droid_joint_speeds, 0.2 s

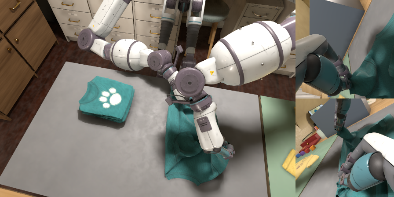R joints 75 35 -58 125 -159 41 -73, 649 145 35, 2 92 -39, 100 -1 3, 0, tips 22 53 153, 30 65 155, 5 61 155. L joints 146 26 -121 97 51 -95 68, 857 197 101, 0 69 -72, -98 -14 -14, 0, tips 21 -47 154, 30 -64 155, 5 -61 153. Torso joints 279. Base. Camera 1061 -14 694, -49 -10 -87, -19 98 0

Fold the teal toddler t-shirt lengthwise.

[0.00, 0.00, 0.00, 0.01, -0.01, 0.01, 0.00, 1.00, 0.000, 0.000, 0.000, 0.000, 0.000, 0.000, 0.000, 0.000, 0.000, -0.01, -0.19, -0.05, -0.08, -0.02, -0.11, -0.19, 1.00, 0.000, 0.000, 0.000, 0.000, 0.000, 0.000, 0.000, 0.000, 0.000, 0.000, 0.000, 0.000, 0.00]
